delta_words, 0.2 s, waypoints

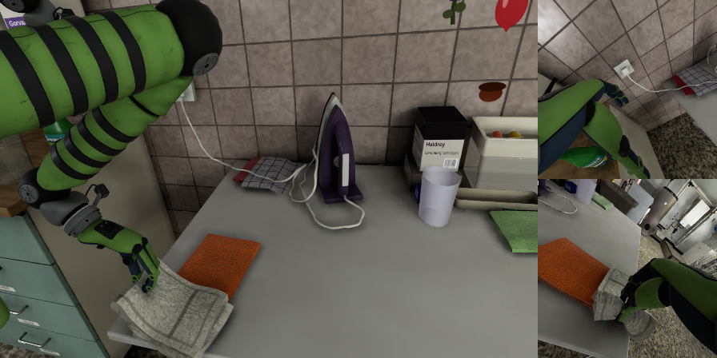R -297 473 458, 10 99 -8, 94 -12 -31, 12, tips 14 21 147, 23 46 144, 6 49 143. L -453 175 845, 0 100 0, -27 0 -96, 118, tips 15 27 141, 23 -110 144, 6 -110 144. Camera 1290, -5 49 87, 100 10 0

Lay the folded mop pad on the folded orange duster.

R left 7 up 1 away 42 tipaway 2 cw 11 tipright 1 close 12t501503500i499497499m500499500 L right 0 tipaway 0
